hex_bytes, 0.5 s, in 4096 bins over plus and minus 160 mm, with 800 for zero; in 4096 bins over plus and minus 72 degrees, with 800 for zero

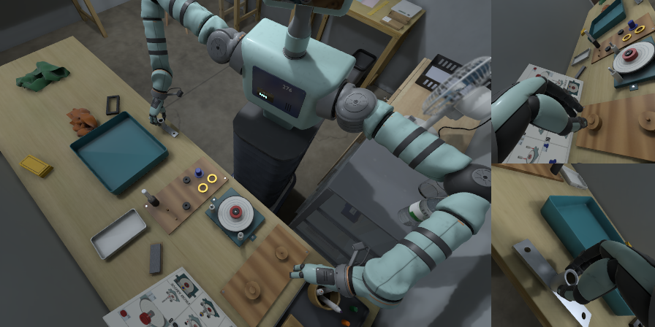R -344 811 646, 0 100 0, -51 0 -86, 19, tips 12 23 104, 17 55 105, 4 54 105. L 181 653 22, -17 98 1, 98 17 -8, 9, tips 13 -28 105, 18 -50 106, 3 -50 105. Base. Camera 850, 4 88 47, 100 -5 0

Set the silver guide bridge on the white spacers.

80F80D5A5800800800F1D8008008008008008008008008008007FB801800800800E32800800800800800800800800800800800800
